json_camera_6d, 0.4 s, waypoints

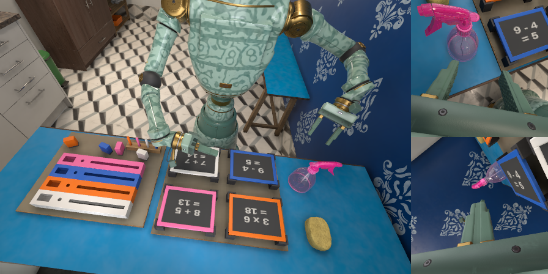R 33 58 681, 95 32 0, -9 28 95, 0. L 438 1 719, -45 84 30, -79 -53 30, 60. Base. Camera 724, 7 -61 -79
{"right": {"position": [0.033, 0.058, 0.681], "rotation": [-0.301, 0.906, -0.299, -0.093, 0.284, 0.954], "gripper": 0.000}, "left": {"position": [0.438, 0.001, 0.719], "rotation": [-0.416, 0.104, -0.903, -0.790, -0.534, 0.303], "gripper": 0.060}, "base": [0.000, 0.000, 0.000]}

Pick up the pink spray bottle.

{"right": {"position": [0.033, 0.057, 0.681], "rotation": [-0.301, 0.906, -0.298, -0.092, 0.284, 0.954], "gripper": 0.000}, "left": {"position": [0.419, 0.043, 0.725], "rotation": [-0.133, -0.167, -0.977, -0.944, -0.279, 0.176], "gripper": 0.060}, "base": [0.000, 0.000, 0.000]}
